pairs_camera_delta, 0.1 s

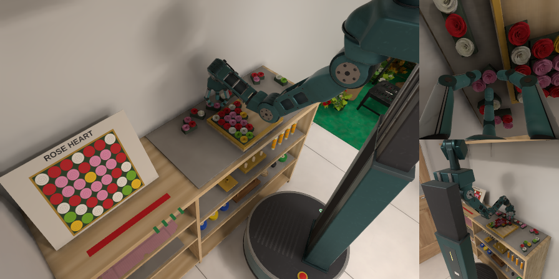R 35 -177 1358, 0 65 76, -5 76 -65, 36, tips 0 -26 153, 22 13 153, -23 13 152. Base. Camera 1731, 0 -65 -76

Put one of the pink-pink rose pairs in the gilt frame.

position x=+0 y=+8 z=+9 rotation rx=+0.0 ry=-0.4 rz=-0.1 grip=-1 index index_x=+0 index_y=+0 index_z=+0 middle middle_x=+0 middle_y=+0 middle_z=+0 | base forward=+0 left=+0 turn_left=+0.0
